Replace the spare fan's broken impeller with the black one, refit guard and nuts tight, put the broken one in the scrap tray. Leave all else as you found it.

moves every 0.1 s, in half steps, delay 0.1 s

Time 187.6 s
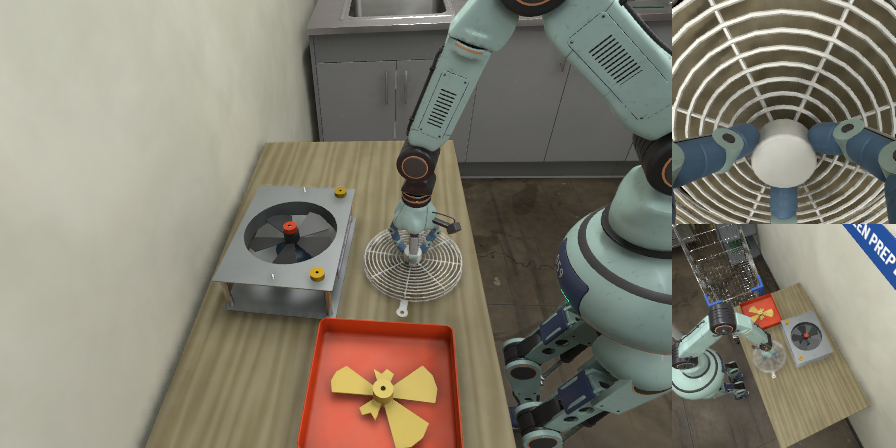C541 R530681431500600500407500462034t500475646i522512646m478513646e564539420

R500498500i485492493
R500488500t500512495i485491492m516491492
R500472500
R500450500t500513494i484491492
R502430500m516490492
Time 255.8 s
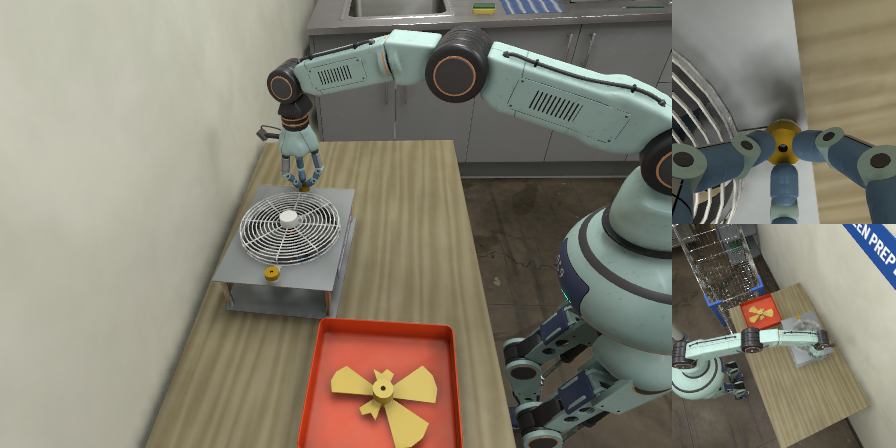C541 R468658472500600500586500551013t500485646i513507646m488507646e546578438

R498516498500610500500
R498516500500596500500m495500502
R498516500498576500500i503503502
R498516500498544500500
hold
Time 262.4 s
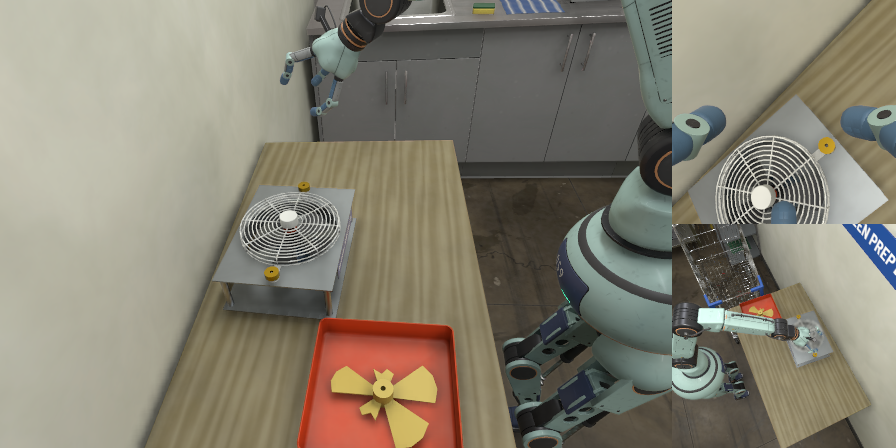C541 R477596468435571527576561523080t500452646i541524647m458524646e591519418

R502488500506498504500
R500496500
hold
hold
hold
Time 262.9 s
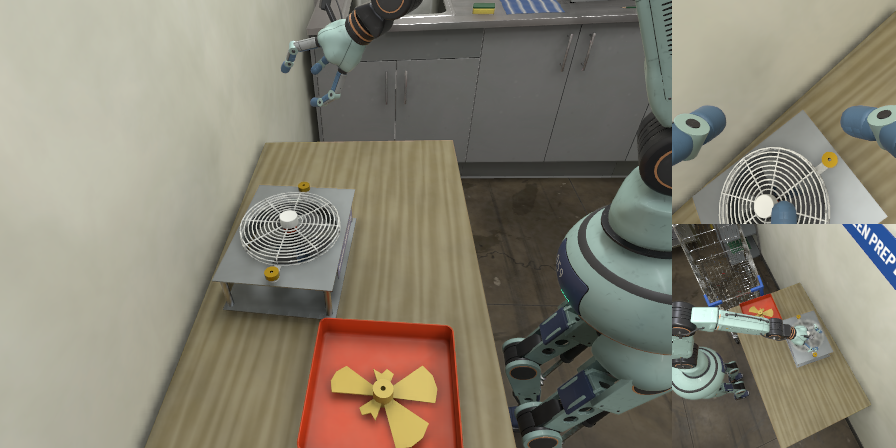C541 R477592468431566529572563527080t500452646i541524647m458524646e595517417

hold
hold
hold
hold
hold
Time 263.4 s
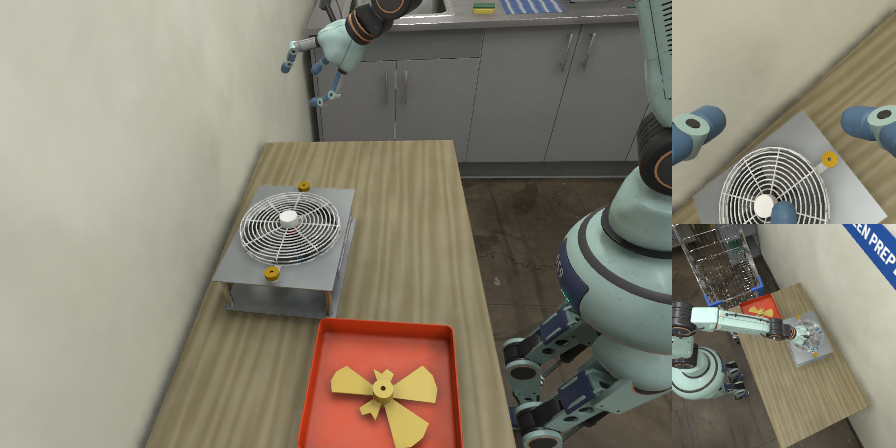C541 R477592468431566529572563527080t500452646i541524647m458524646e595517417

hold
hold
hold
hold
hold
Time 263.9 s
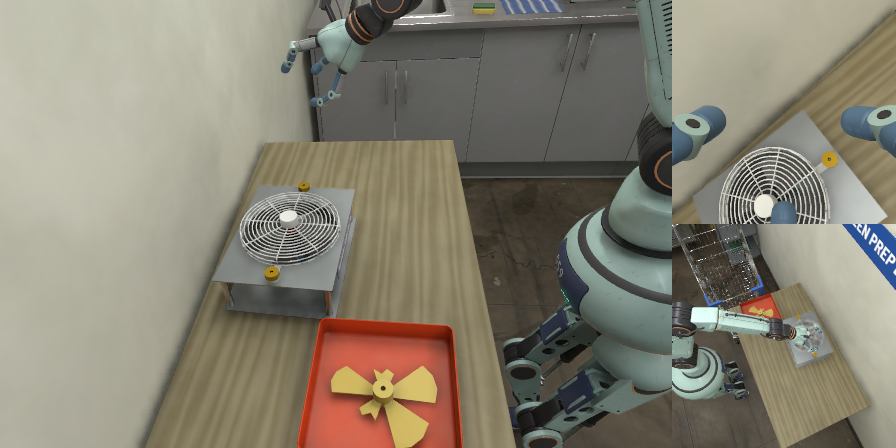C541 R477592468431566529572563527080t500452646i541524647m458524646e595517417

done
